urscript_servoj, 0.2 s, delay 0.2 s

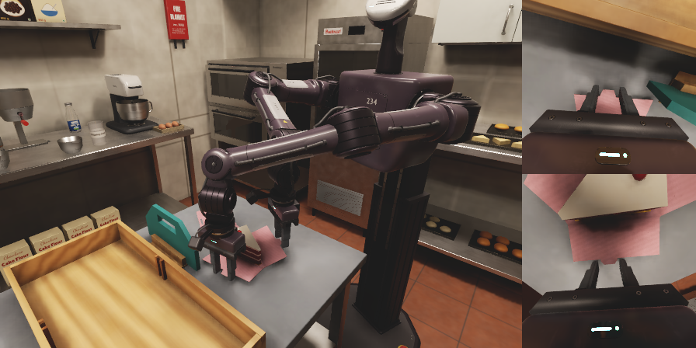R joints 100 1 -112 88 -69 10 5, 440 48 32, 0 0 -100, -14 -99 0, 38. L joints 93 1 -121 41 -71 25 -15, 631 87 21, 0 0 -100, 51 -86 0, 37. Torso joints 751. Base. Camera 800 640 540, -41 -82 -41, -89 45 -1
servoj([1.7389, 0.0233, -1.9501, 1.5372, -1.2046, 0.1746, 0.0794]) # right
rq_move(167) # right
servoj([1.6248, 0.0095, -2.1082, 0.7230, -1.2346, 0.4285, -0.2660]) # left
rq_move(169) # left
set_torso([0.751])
set_base([0.000, 0.000, 0.0000])

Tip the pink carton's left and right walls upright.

servoj([1.7326, 0.0218, -1.9564, 1.5261, -1.1995, 0.1735, 0.0704]) # right
rq_move(176) # right
servoj([1.6191, 0.0154, -2.1035, 0.7347, -1.2287, 0.4178, -0.2598]) # left
rq_move(179) # left
set_base([0.000, 0.000, -0.0001])
